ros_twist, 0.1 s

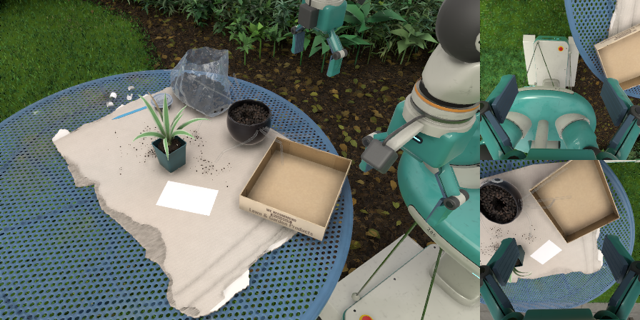R 314 -400 330, 0 0 -100, 0 100 0, 96. L 475 -62 356, 0 0 -100, 0 -100 0, 96. Camera 825 77 729, -40 -58 -71, -83 56 1

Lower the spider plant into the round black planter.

right_twist: {linear: {x: 0.060, y: -0.029, z: -0.052}, angular: {x: -0.42, y: 0.26, z: 0.57}}
right_gripper: {position: 0.096}
left_twist: {linear: {x: 0.000, y: 0.000, z: 0.000}, angular: {x: 0.00, y: 0.00, z: 0.00}}
left_gripper: {position: 0.096}
